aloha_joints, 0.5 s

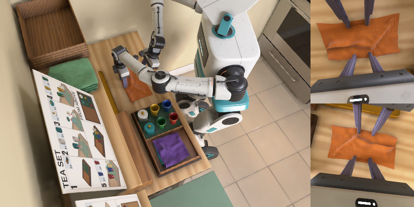R joints 90 37 -116 123 52 -62 78, 425 -104 18, 35 13 -93, 35 -94 0, 49. L joints 81 -11 -99 42 -90 79 74, 538 -63 16, 0 0 -100, -35 94 0, 48. Torso joints 295. Base. Camera 437 776 1230, -6 -49 -87, -100 7 3
[1.421, -0.192, -1.722, 0.733, -1.579, 1.377, 1.295, 0.38, 1.577, 0.650, -2.022, 2.148, 0.915, -1.083, 1.360, 0.38, 0.295, 0.000, 0.000, 0.000]

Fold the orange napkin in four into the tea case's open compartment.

[1.416, -0.193, -1.724, 0.728, -1.581, 1.373, 1.292, 0.38, 1.568, 0.648, -2.024, 2.141, 0.906, -1.078, 1.361, 0.38, 0.295, 0.000, 0.000, 0.000]
